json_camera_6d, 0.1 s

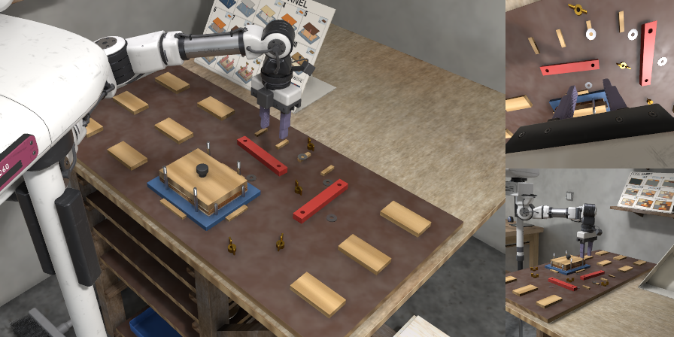R 50 -94 1410, -1 78 63, 71 45 -54, 48. Base. Camera 1837, 0 -77 -63
{"arm": {"position": [0.050, -0.094, 1.410], "rotation": [0.704, -0.439, 0.558, 0.710, 0.451, -0.541], "gripper": 0.048}, "base": [0.000, 0.000, 0.000]}

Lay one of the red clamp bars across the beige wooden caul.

{"arm": {"position": [0.086, -0.062, 1.384], "rotation": [0.704, -0.441, 0.557, 0.710, 0.450, -0.541], "gripper": 0.048}, "base": [0.000, 0.000, 0.000]}
